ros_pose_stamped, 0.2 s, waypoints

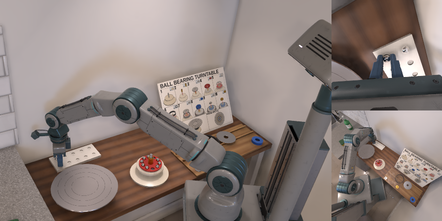R 676 -265 32, 1 -1 -100, 29 -96 1, 15. Base. Camera 326 865 1060, -4 -84 -54, -99 -2 10
pose: {position: {x: 0.6756, y: -0.2652, z: 0.0316}, orientation: {x: 0.989, y: 0.145, z: 0.003, w: 0.005}}
gripper: {position: 0.0149}
base: {forward: 0.0000, left: 0.0000, turn_left: 0.000}

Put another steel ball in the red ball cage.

pose: {position: {x: 0.6671, y: -0.2648, z: 0.0644}, orientation: {x: 0.989, y: 0.145, z: 0.004, w: 0.005}}
gripper: {position: 0.0129}
base: {forward: -0.0001, left: 0.0000, turn_left: 0.000}
